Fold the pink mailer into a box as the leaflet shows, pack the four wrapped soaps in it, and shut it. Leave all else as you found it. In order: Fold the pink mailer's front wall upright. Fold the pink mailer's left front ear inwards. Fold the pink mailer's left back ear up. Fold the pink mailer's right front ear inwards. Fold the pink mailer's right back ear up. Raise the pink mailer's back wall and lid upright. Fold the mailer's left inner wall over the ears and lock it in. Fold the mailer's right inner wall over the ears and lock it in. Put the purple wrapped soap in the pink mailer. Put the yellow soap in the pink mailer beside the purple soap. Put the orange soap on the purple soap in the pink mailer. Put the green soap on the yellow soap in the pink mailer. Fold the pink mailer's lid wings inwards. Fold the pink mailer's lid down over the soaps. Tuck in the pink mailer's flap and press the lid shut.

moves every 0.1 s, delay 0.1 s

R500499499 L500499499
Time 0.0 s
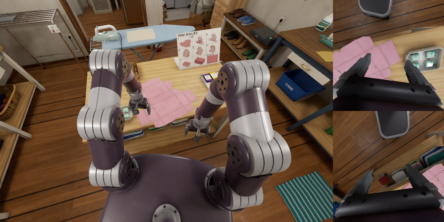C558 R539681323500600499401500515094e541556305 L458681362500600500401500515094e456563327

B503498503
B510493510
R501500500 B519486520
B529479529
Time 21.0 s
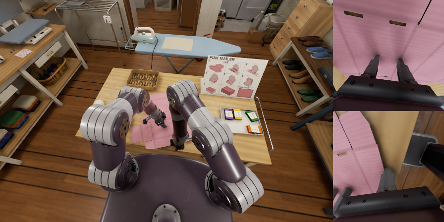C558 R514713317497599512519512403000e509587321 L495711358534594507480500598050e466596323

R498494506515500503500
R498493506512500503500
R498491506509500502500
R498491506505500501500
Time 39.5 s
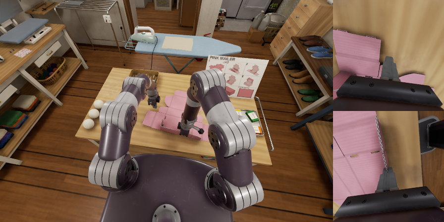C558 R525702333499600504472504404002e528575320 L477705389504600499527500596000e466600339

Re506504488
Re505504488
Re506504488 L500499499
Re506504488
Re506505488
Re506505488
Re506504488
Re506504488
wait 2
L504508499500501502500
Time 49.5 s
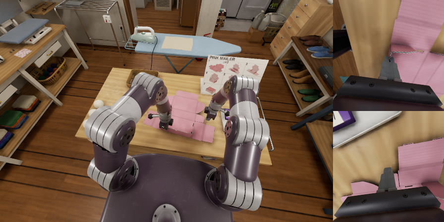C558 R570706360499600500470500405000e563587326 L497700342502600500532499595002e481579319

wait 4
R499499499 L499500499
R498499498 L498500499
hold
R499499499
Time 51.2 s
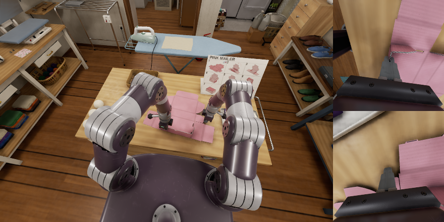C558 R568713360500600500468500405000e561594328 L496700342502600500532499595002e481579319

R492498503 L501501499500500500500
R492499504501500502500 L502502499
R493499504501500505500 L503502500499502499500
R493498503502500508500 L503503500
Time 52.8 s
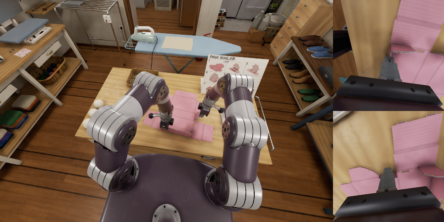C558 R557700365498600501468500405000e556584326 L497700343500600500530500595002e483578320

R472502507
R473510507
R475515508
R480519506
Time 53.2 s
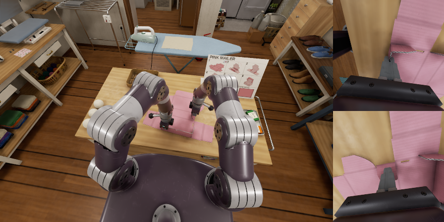C558 R546703368504600499468500405000e545587328 L497700343500600499531501595002e483578320

R487520503
R494513501
hold
hold
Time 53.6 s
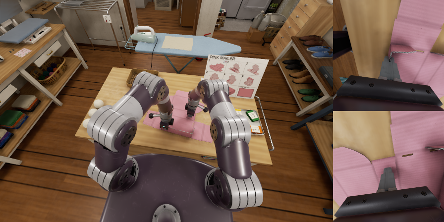C558 R542709370504600499468500405000e542595330 L497700343500600499531501595002e483578320

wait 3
R500500500
hold
R501500500
hold
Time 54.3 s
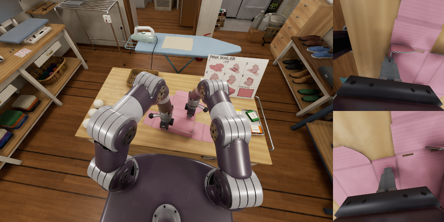C558 R542709370504600499468500405000e542595330 L497700343500600500531500595002e483579320

R500500500
hold
R501499500500500501524 L500506499
R503498500 L500507499
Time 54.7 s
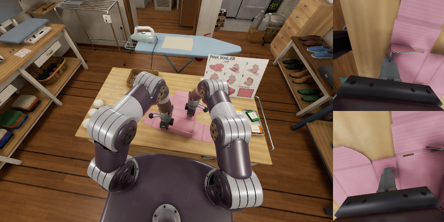C558 R542709370503600499468500405003e542595330 L497700343500600500531500595002e483579320

R504497500501500502537
R505496500501500502500
R508496500500499502528
R512494499499499502500
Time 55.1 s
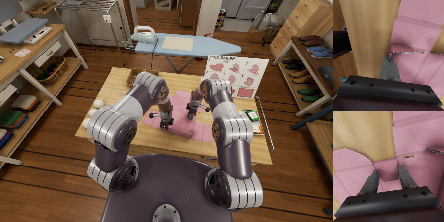C558 R544708370501600500468500405071e544594330 L497700343500600499531501595002e483579320

R517493497498500501500
R521493492
R518495489498500500500
R508497487498500500500
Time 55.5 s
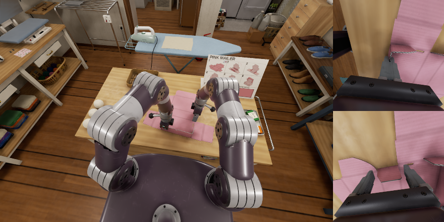C558 R551706368499600498469498405082e549591329 L497700343500600499531501595002e483579320

R501498487498500500500
R498499487
R498496486
R497489485498500501500 L500507499
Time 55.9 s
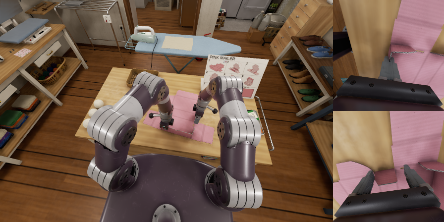C558 R552705363499600497469497405083e550588328 L497700342500600499533501594002e483579320

R495485484
R492485482
R490487480
R489490479
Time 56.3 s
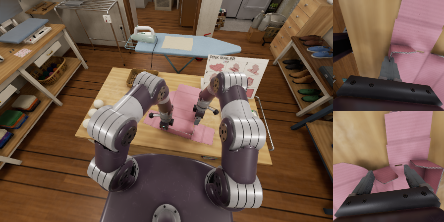C558 R550699359498600497468496405083e549581325 L497700342500600499535501594002e483579320

R488495478499499500500
R487500474
R488505473500500500500
R491509475500500499500
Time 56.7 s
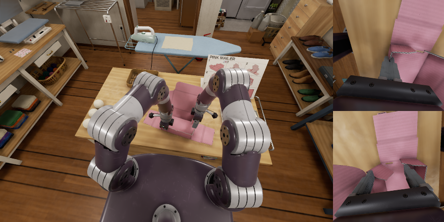C558 R546695351499600499469499405083e546575322 L497700343500600499535501594003e483579321

R494511480499500499489 L500507500
R497510487
R499508493497500500486
hold
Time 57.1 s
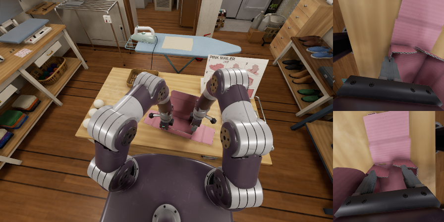C558 R543696345500600502468502405060e544573320 L497700343500600499534501594003e483579321

R498506498
R495506499
R493508500
R494510499
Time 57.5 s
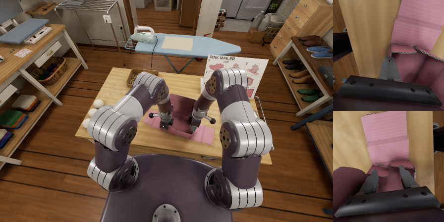C558 R543696345501600501468501405059e543573320 L497700343500600499534501594003e483579321

hold
R497510498
R498510498499499501500
hold
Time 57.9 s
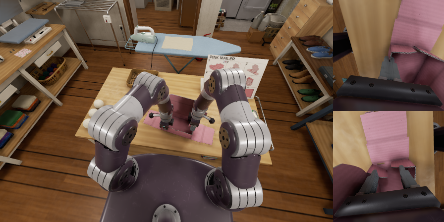C558 R542697345501600501468501405059e542574320 L497700343500600499534501594003e483579321

R498510497
hold
L500505500501497500518
L500502500
L497491502501495500500
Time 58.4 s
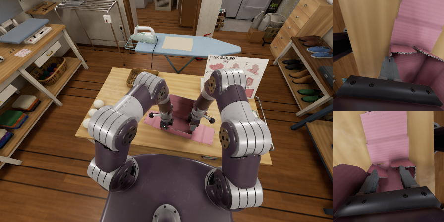C558 R542697345501600501469501405060e542574320 L497701343500600499534501594015e483579321

L493474504501492500500
L485472508501485500500
L475483513501477500500
L469493517500471500500
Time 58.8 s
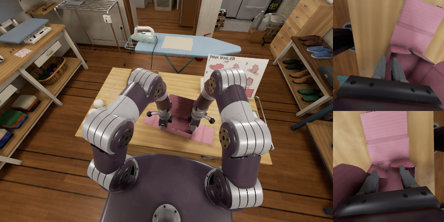C558 R542697345500600501469501405060e542574320 L494693344500600500522500598021e480573319

L467497518500469501500
L466498518500468501500
L466498518501468501500
L466498518501469501503
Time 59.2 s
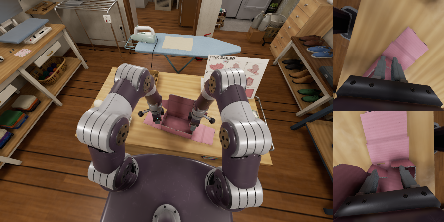C558 R542697345501600501469501405060e542574320 L483691351500600500483500599021e470572322

L466497518501469501500
L467499519500468501500
L469502519500468501500
L472508522501470501500
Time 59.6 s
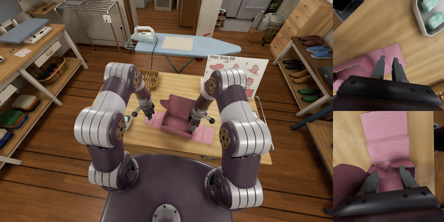C558 R542697345501600501469501405060e542574320 L468690359499600501441499581024e461573326

L473517527501472501500
L476522527500476501500
L482522523501481501500
L488516516501488501500
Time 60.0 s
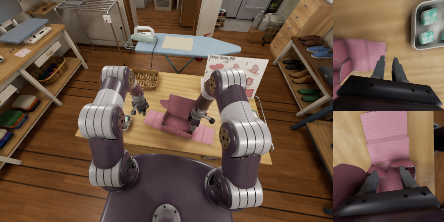C558 R542697345501600501469501405060e542574320 L456696371498600500411499545024e455581333

L494509509501494501500
L498504504501497500500
hold
hold
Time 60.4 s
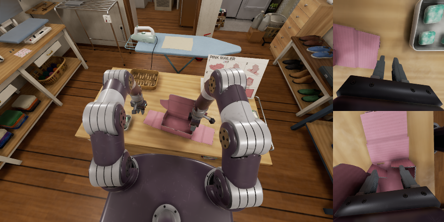C558 R542697345501600501469501405060e542573320 L453701375498600500406498533024e453587335

hold
hold
L500500501
hold
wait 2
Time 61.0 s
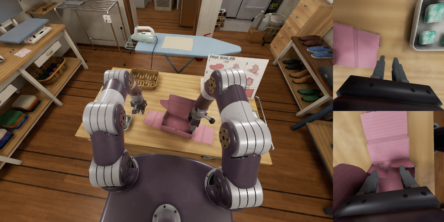C558 R542697345501600501469501405060e542574320 L453701376498600501406498533024e453587336

L502515500
L503529500500501501500
L503527499
L504516498
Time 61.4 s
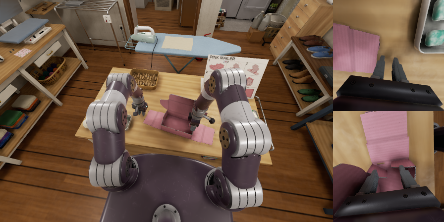C558 R542697345501600501469501405060e542574320 L453709376497600500406497534024e453593337

L505507497
L507502497
L510502496
L510502496
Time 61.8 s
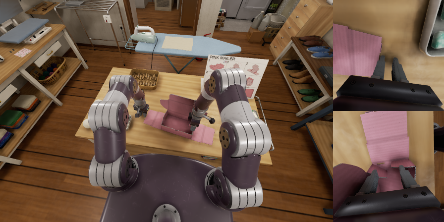C558 R542697345501600501469501405060e543574320 L456711375497600501406497534023e455595338

L507501497
L506500497
hold
hold
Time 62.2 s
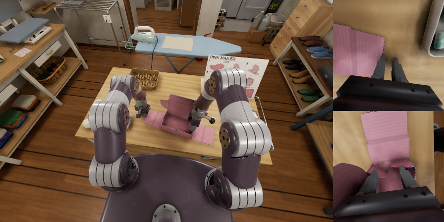C558 R542697345501600501469501405060e543574320 L457711375496600501406496534022e457595337

L505498498
L505497498499500498500
L506495497498500496500
L506493497497499493500
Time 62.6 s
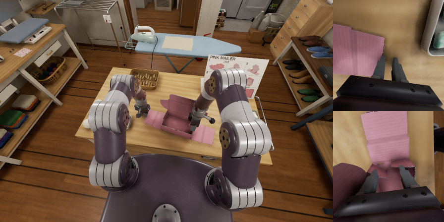C558 R542697345501600501469501405060e543574320 L457710375497600501406497534022e457594337

L507489497495499488500
L507485497495500485500
L507489497496500488500
hold
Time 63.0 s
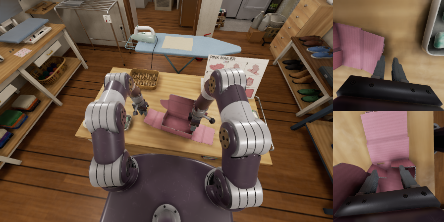C558 R542697345501600501469501405060e543574320 L458706374512599496407513534023e452592337

hold
L503500498
L503500498499500498500
L503497498497500493500
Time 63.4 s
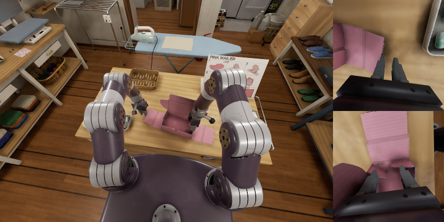C558 R542697345501600501469501405060e543574320 L458705374514599495407515534023e451592337

L503494498496500488500
L506491497495499485500
R498510497499500501500 L509488496495499486500
L513484496497500491500
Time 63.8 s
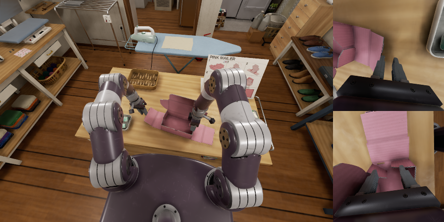C558 R542697345501600501469501405060e543573320 L459703374528596490410530532023e446593338

L516480495499500497503
L518476494501500503500
L519474494503500507507
L525472492503500509500
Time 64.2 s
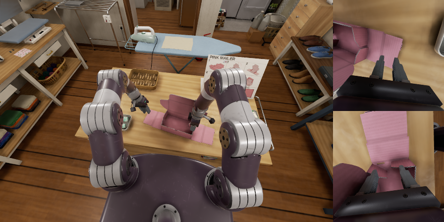C558 R542697345501600501468501405060e543574320 L466694371531594489411533532033e448587336

L531474489503500510512
L536485488502500507500
L539497487500500502512
L537507488498500496500
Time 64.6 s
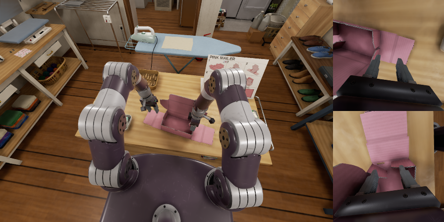C558 R541697345500600501468501405060e542574320 L479685367520598493408522533057e460575330

L533512490497501493511
L524517492497501492500
L516520494498500492504
L513517496499500494500
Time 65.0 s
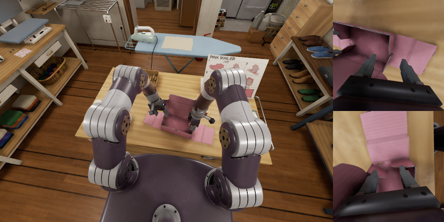C558 R541697345500600501468501405060e542574320 L491690362527596489410529532068e466578330

L513513496500500497491
L514510495501500501500
L513508495502499504482
L508511496503499509500
